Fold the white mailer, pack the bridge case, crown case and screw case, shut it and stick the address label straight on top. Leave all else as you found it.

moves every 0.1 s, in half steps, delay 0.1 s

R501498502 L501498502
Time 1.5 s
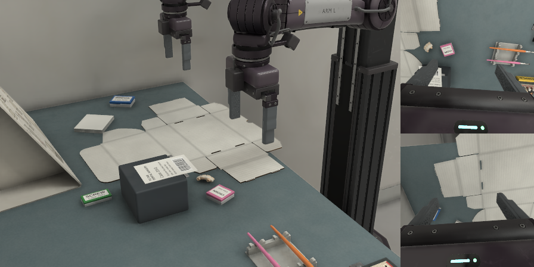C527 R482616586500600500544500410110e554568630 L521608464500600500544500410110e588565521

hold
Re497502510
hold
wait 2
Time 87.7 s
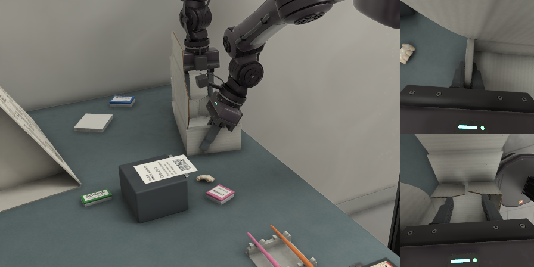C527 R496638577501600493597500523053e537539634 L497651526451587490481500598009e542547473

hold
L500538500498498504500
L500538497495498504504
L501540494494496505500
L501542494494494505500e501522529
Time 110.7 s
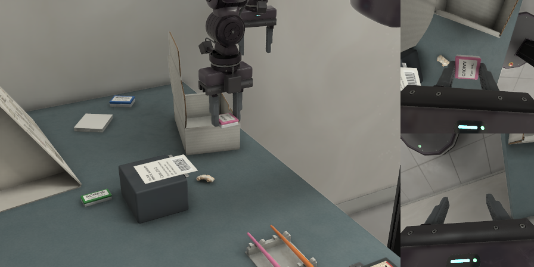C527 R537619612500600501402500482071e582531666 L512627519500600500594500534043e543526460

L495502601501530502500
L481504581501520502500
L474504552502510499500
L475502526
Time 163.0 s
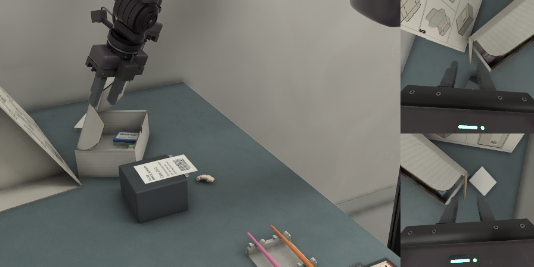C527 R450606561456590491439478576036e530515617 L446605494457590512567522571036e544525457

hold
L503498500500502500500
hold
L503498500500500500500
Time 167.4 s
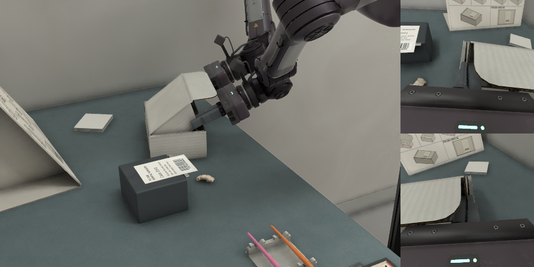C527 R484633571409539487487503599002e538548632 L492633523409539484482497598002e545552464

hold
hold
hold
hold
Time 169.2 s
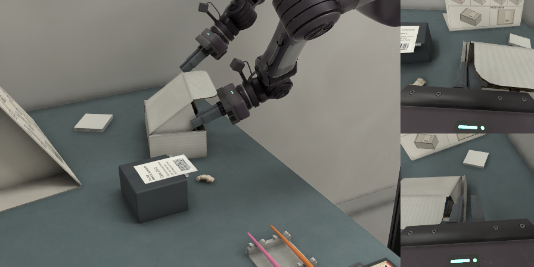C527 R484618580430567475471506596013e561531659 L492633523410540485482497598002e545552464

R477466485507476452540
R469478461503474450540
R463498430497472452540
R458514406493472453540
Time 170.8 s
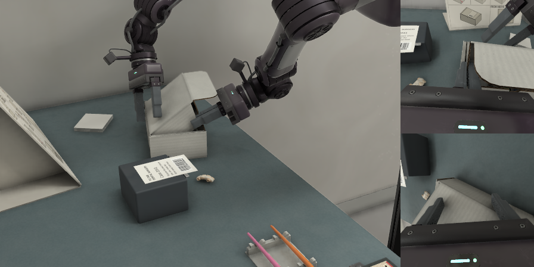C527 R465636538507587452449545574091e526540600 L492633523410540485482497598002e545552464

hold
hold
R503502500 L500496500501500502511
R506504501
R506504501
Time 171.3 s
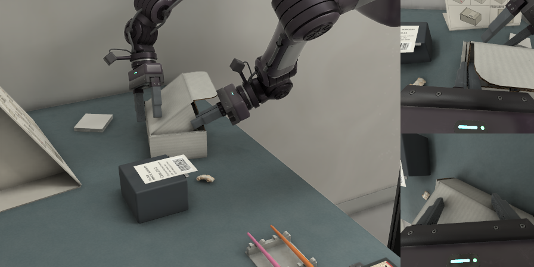C527 R465636538507587451449545573091e526540600 L492633523410540485483497598002e545551464

L504496499
L511496502
L520492500
L536482491
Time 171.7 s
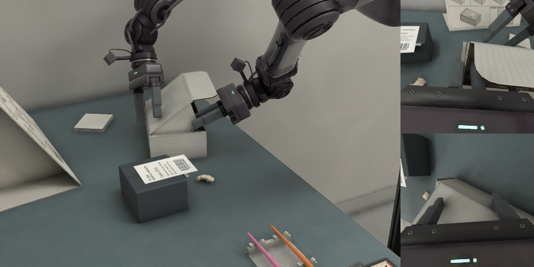C527 R465636538507587451449545573091e526540600 L493632523409540485483497598013e545551464

R506504501503500500500 L549472479500502497487
L556452471507510485500
L556434478513520473500
L547434503516522471500
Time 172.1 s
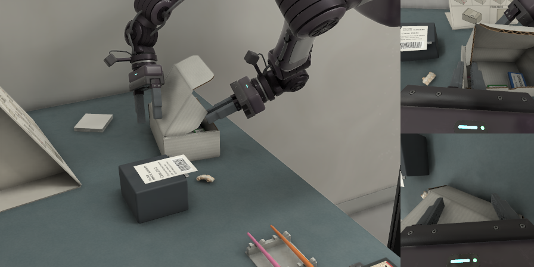C527 R465637538507587452449545574090e526540599 L503624519412547491488495599013e549544448

L532444526517522475500
L523450538515520477500
L514456562513518481500e543592491
L504464589514516485500e508592544
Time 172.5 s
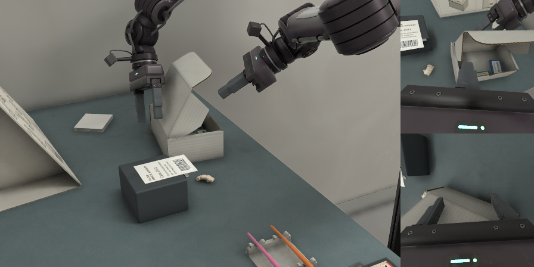C527 R465637538507588452449544574090e526540599 L510612525424564511502485599000e563558436

L492474613514514489500e481574576
L483492615510508493500e467548589
L480502594505504496500
L484508566
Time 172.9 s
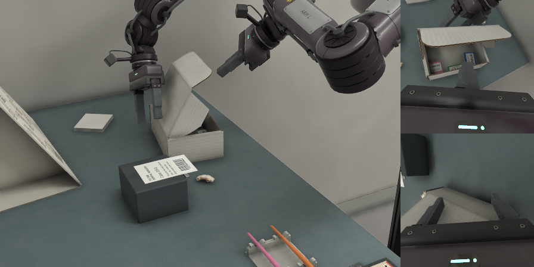C527 R465637538507588452449544574090e526540599 L508609548430568523509476597000e558570454

L492506533
L499500508
hold
hold
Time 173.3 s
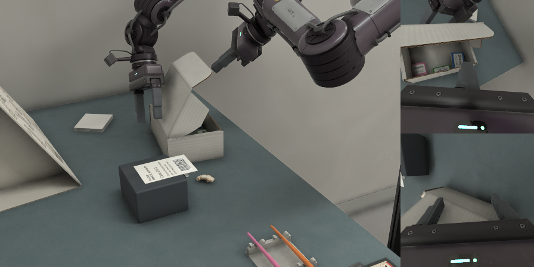C527 R465637538507588452449544574090e526540599 L506610555430568523509476597000e556570458

hold
hold
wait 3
L504498499
Le484478499
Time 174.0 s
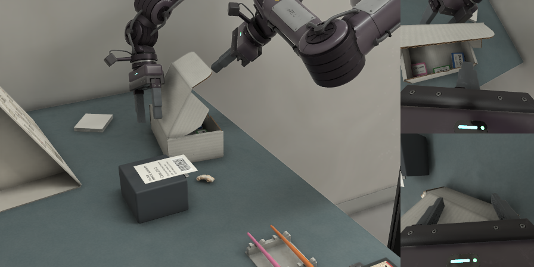C527 R465637538507588452449544574090e526540599 L506610555430568524509476597000e556570458

Le471458501
Le469452505
Le472454506
R505500496506504498500 L504502499507492500500
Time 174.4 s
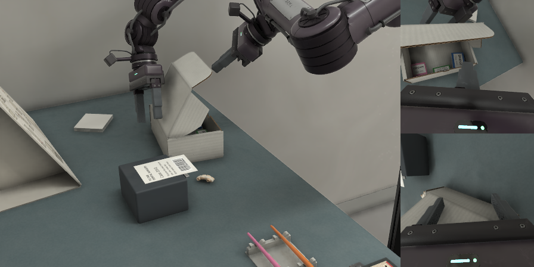C527 R465637538507588452449544574090e526540599 L506610555430568524509476597000e550560459

R506504491514512495500 L507508502514480499500
R508512484524520492500 L511516504528460497500
R512520479533526488500 L513524508544440495500
R515518479533526488500 L512530509552426494500
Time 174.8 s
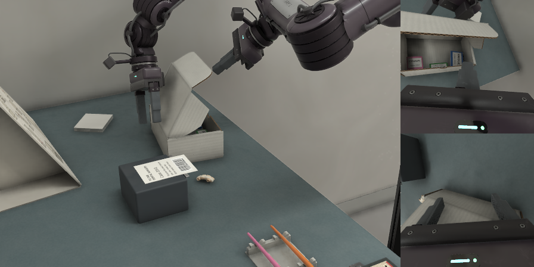C527 R466639536507593463460536584090e527542587 L507613556427566518487460591000e553568462

R517512485526520491500 L512532509557420493500
R516506495515512497500 L508530511560420493500
R514502502 L503526510562422494500
L497524510565424494500
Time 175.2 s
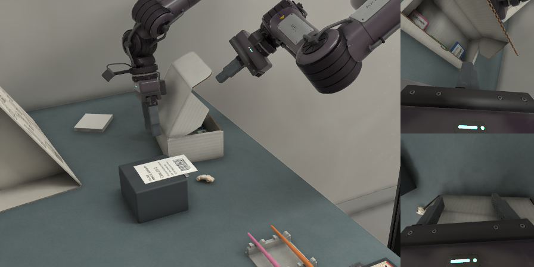C527 R468642533509597477473524593090e529544577 L509620558425566502441432543000e559579470

R508498504 L494520509565424494500
L489518506565424494500
L482516503565424497500
L476514501564422500500
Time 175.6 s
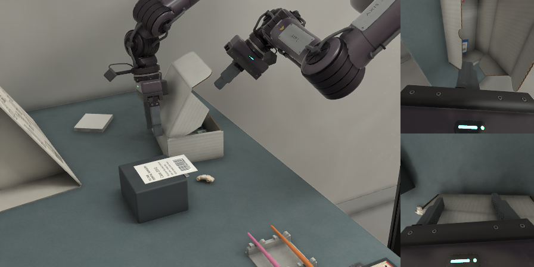C527 R468642533509597477473524593090e528543578 L507625559430571493434432468000e562584476

L471514501562420499500
L467518499562420499500
L463524497560420500500
L458534494553424501500
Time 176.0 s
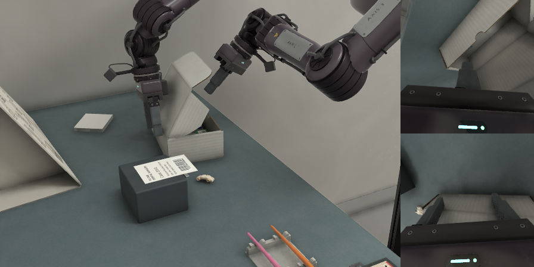C527 R468642533509597477473524593090e528543578 L499629560438577487472463411000e566588484

L454544492546430501500
L456550490534448502500
L462554489521470502500e508502531
Re503502490 L473546490511486502500e504500519
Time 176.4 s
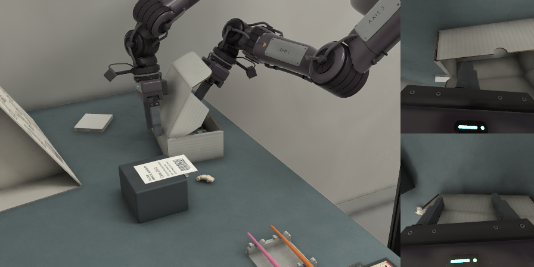C527 R468642534509597477473524593090e528543578 L489640558445582484517492402000e569589493

L485530493e501500514
L492522496502500499500
L496520498500502497500
L496514498500502500500
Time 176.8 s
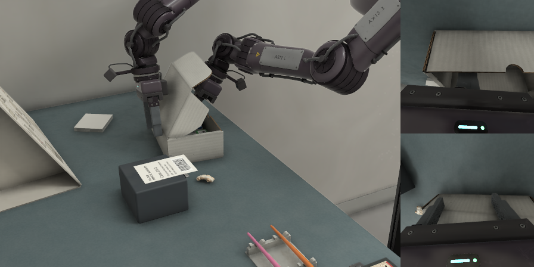C527 R468642533509597477473524593090e528543578 L485647557446582484522496402000e570589495

L491504494499500506500
L485498493497500510500
L481498491496500511500
L491490494496500511500
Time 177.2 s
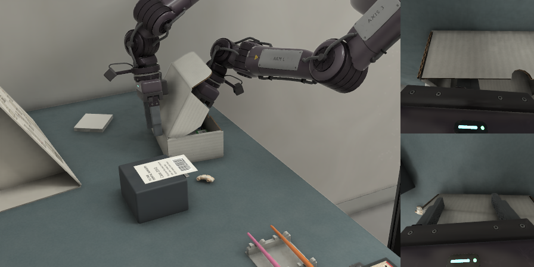C527 R468642534509597477473524593090e528543578 L483648556442580483521495402000e568588495

L504480495498500507500
L516480488500500500500
L525490474502500493500
L538502460507500482500
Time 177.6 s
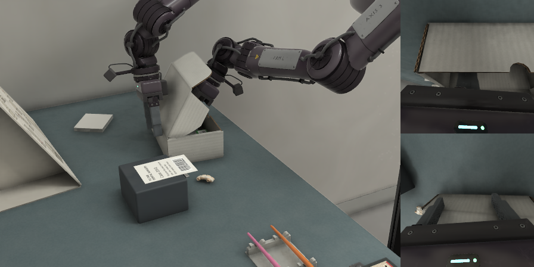C527 R468642534509597477473524593090e528543578 L484645554440578482521495402000e569589490

L549508449509500471500
L547508456509500471500
L534508472507500475500
L519514489506500481500
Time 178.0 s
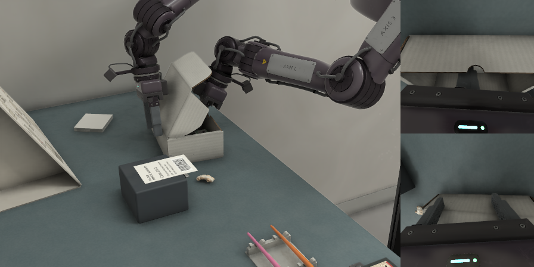C527 R468642533509597477473524593090e528543578 L493647545456589488520496402000e578596485

L509520498503500488500
L500516500
L492504496498500504500
L485500493497500512500
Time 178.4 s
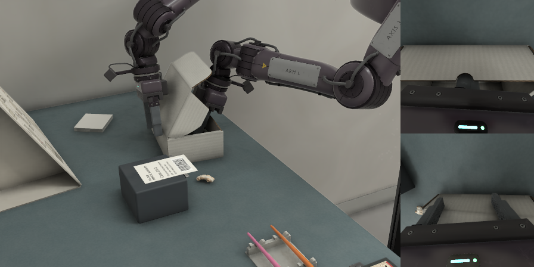C527 R468642534509597477473524593090e528543578 L494650544463592489520497402000e579596487

L480500490496500515500
L486490491495500516500
L498478491495500516500
L512478476
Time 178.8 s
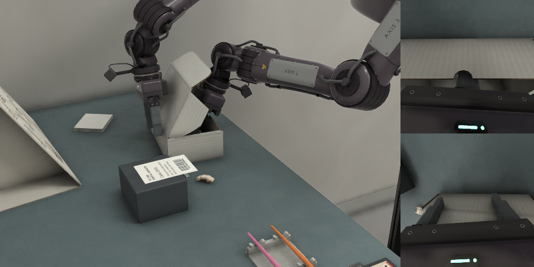C527 R468642533509597477473524593090e528543578 L490649543453587486520496402000e577595482

R506496501 L522490449
L525498432
L523500431
L518506450
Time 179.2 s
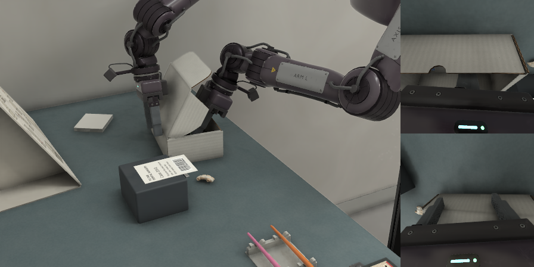C527 R468642533509597477473524593090e528543578 L494647531451586486520496402000e583597471

L509516478
L497516500498500501500
L488506507498500504500
L482500509498500507500
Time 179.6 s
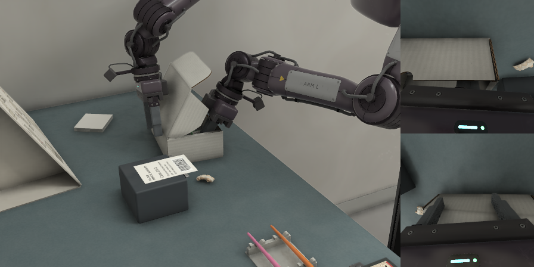C527 R468642533509597477473524593090e528543578 L495649527450585486520496402000e584597469

L478500511496498511500
L487490512497500512500
L501474512498500511500
L514464512498500507500
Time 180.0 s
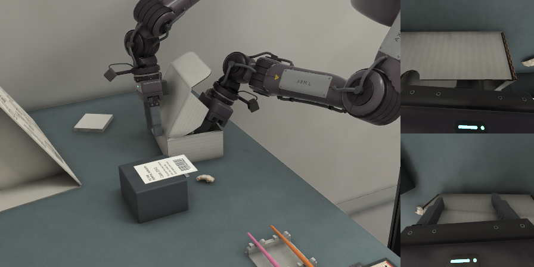C527 R468642533509597477473524593090e528543578 L491648529444581484521495402000e579595468

L519466516498500504500
L527458523497506502500
L537442533490514503500
L543440538476532501500
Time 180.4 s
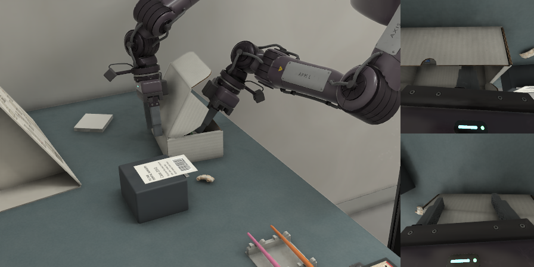C527 R468642533509597477473524593090e528543578 L496639533441579484518493402000e574591466

L545446537463552497500
L543456531453566497500
L539464526444572499500
L535474524440574500500
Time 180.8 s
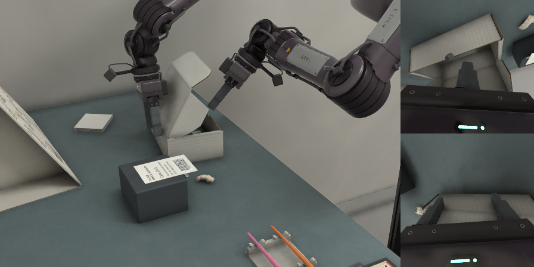C527 R468642533509597477473524593090e528543578 L505628541435575487477464409000e567584462

L531480522437576499500
L525480521439576498500
L523478521439574498500
L516474518438572501500
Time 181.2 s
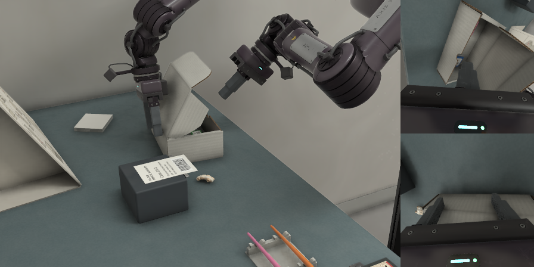C527 R468642533509597477473524593090e528543578 L511624545429570492438432461000e563580460

L511470514438572501500
L505468514437574499500
L502468513436574500500
L496466511437574502500
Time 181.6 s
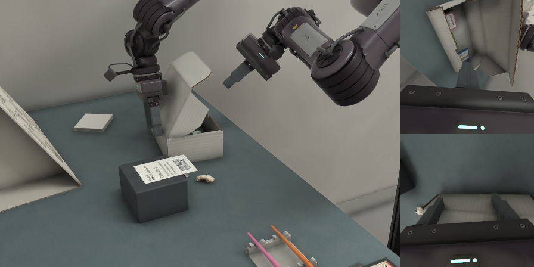C527 R468642533509597477473524593090e528543578 L513617549426567501437430533000e563580460

L489466508440574502500
L482468506442572503500
L481470504445568503500
L484476505457554502500
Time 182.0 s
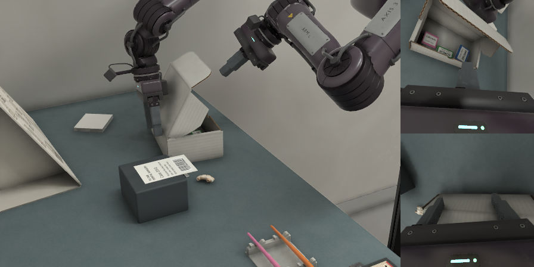C527 R468642533509597477473524593090e528543578 L510610550428568511473457586000e566583461

L490484503471536501500
L496490501484520502500
hold
hold
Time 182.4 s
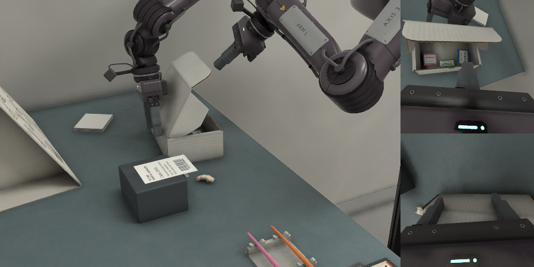C527 R468642533509597477473524593090e528543578 L507607551430570515496475597000e567585463

hold
L503498500
hold
R508498504
hold
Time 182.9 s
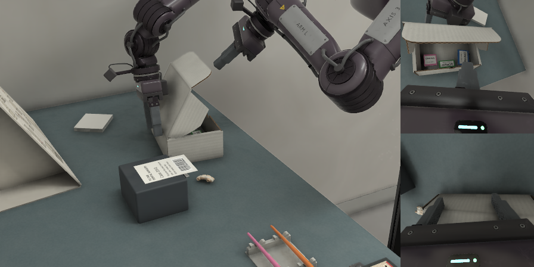C527 R468642533509597477473524593090e528543579 L508607551430570515496475597000e567585464

hold
hold
hold
Le502502493
Le512506489
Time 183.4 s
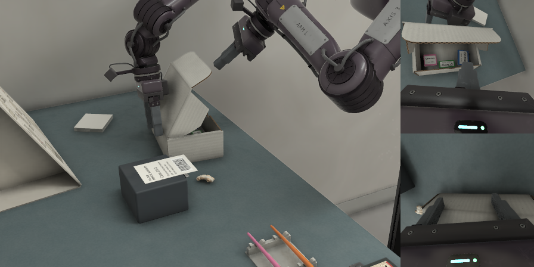C527 R469642534509597477473524593090e528543579 L507607551430570515496475597000e567585463

Le516510488
Le514508489
Le513508491
Le511506492
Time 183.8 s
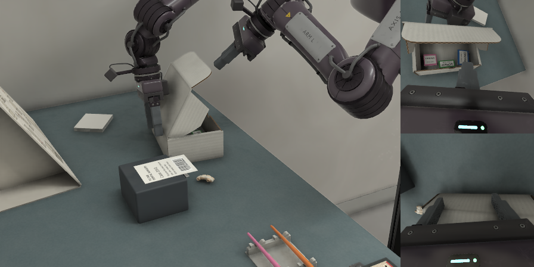C527 R469642534509597477473524593090e528543579 L508607551430570515496475597000e571587461

R506496501497500500500 L501492502502500499500
R506492501493500498500 L500478503502500493500
R506486501488500497500 L489464506505500486500
R506482498482500496500 L475458503507500480500
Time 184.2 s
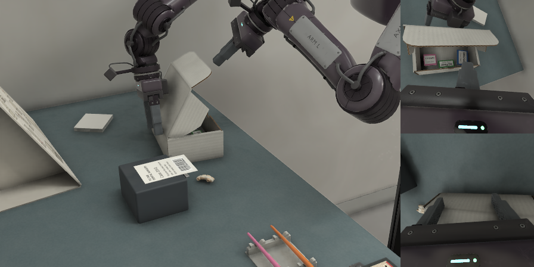C527 R469641533510596473473529592090e527542582 L506603551434573517494473596000e579595470

R506480498478500497500 L465468496506500478500
R508480497476500495500 L461490491504500482500
R506480495479502495500 L470502493502498489500
R505484494485500496500 L482504493
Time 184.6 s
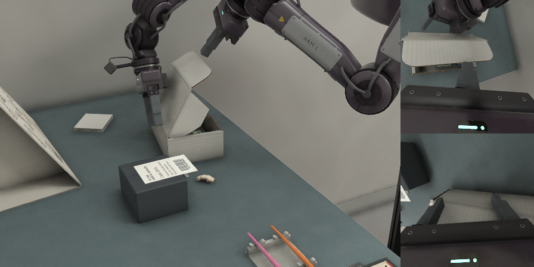C527 R469637532513589457475545586090e526542591 L499600551445581519490471595000e585599491

R508490497490498500500 L499508496500500503500
R509492498494496502500 L516518501500500507500
R511494502496490505500 L526528508497500512500
R512494503497482510500 L530538510495500516500
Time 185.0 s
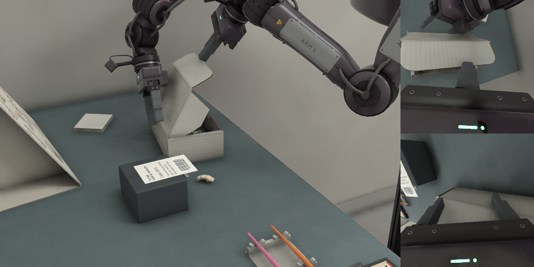C527 R470635532514587453471549582090e526541595 L500603552441579518491471595000e583598481

R514496502498476514500 L530544510495500521500e445454379
R514494502498474514500 L526546508494500522500
R515494504495472514500 L522546506494500522500
R516496505495472514500 L519546506494502522500
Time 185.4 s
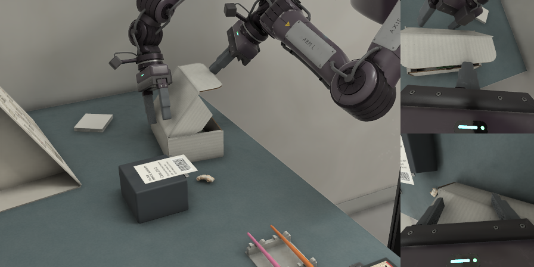C527 R472635533513587453450547573090e526539599 L506613553429569515496474597000e567583459

R515498507497476512500 L513542500494500519500
R511498504498486507500 L506524498496500511500
hold
L500500500
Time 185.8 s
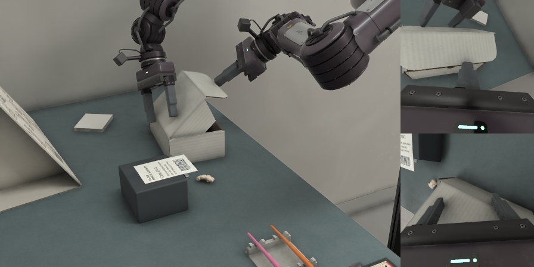C527 R474634533514587453440545566090e526537601 L508619553423562513498477597000e557571457

hold
L498502501500498500500
R507504500503496500500 L494512502500496500500
R509506498503494500500 L490522503500494500500
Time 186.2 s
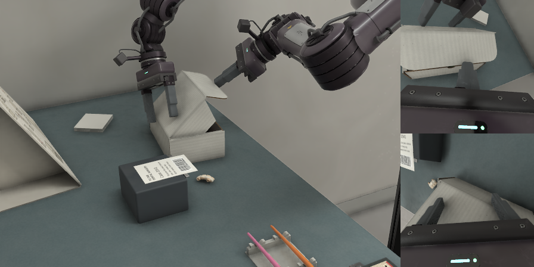C527 R474634533514587453439545565091e526537600 L507621553423563513497477597000e557571458

R509508498502496499500 L487528500
L485528496500498497500
L482524496502500493500
R508506501 L482520496505500486500
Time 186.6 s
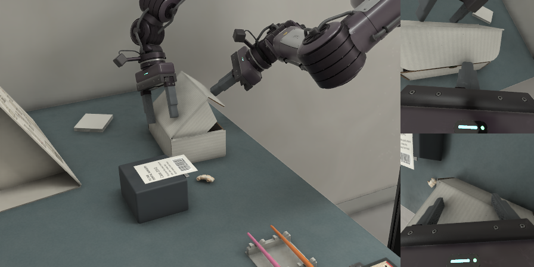C527 R474634533515587453438545564090e526537599 L504627553424565512495476597000e557572459

L482512496508500477500
L482506496511500467500e568580522
R507504500 L480504493513500461500e567578550
R507506500 L481506491514500458500e553566575
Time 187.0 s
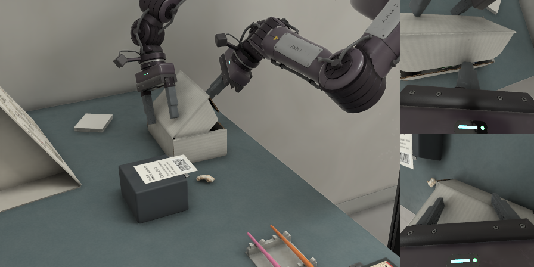C527 R474635533515587453438545564091e526537599 L500629552441579517489471595000e570587463

R508512501 L488512491513500463500
R507516502 L498518494510500473500
R506516501 L503520498504498485500
R506514501 L504518499501498494500
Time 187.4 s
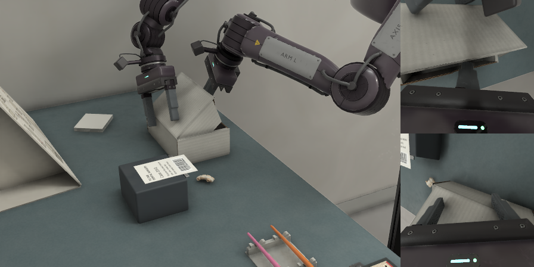C527 R474637533515587453438545564091e526539598 L498632551458588522482468593000e575593475

R507514500 L507512500
R507516500 L507504500
R506516501 L508500501
R507518502
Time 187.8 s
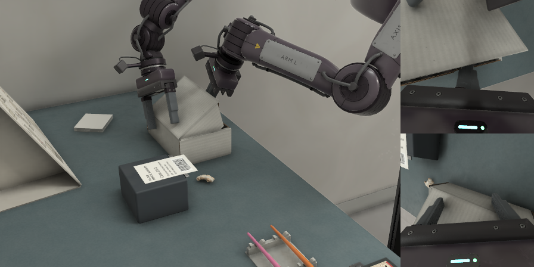C527 R474638533515587452438546564091e526540597 L500634552459588522482468593000e575594474

hold
hold
hold
R510518503
R510520503 L502498499
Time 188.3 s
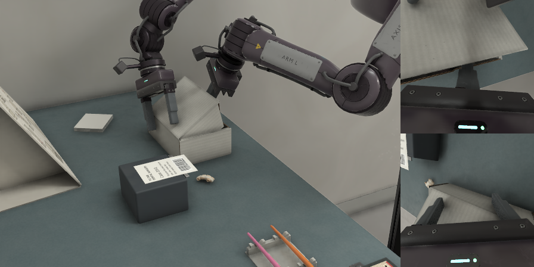C527 R474639532516586452438547563091e526541597 L500634552459588522482468593000e575594474

R511522504 L503498500
R511524504 L506498501
R511522504 L506496501
R511518504 L504498499
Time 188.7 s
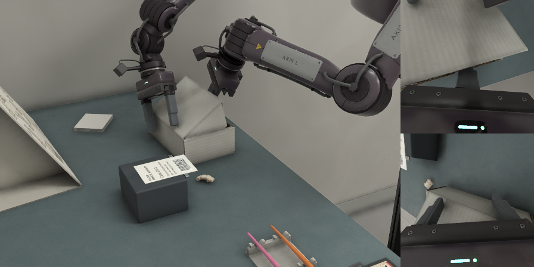C527 R474640532516586452439547564091e526542597 L501634552459588523482468593000e576594474

R509516506
L502500499
L502500499500500500500
hold
R508514504505498504500
